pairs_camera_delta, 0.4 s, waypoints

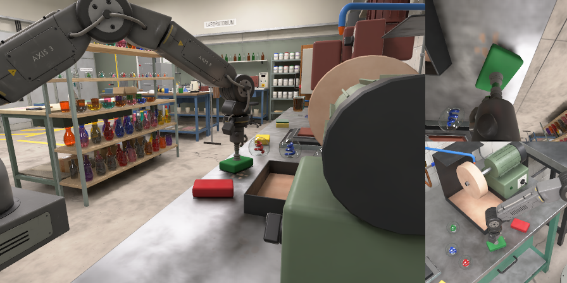R 68 52 768, 2 97 23, -100 1 8, 0. Camera 257, -2 -97 -23

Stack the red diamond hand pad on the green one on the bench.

position x=-1 y=-40 z=-9 rotation rx=-0.7 ry=+0.1 rz=-0.3
